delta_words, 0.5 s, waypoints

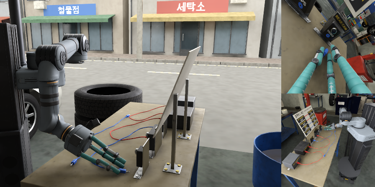R -70 437 769, 86 42 -28, 40 -91 -12, 28. Base. Camera 461, 0 23 97, 100 -1 0

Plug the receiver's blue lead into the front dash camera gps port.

R down 6 tipaway 0 close 28 B500500500
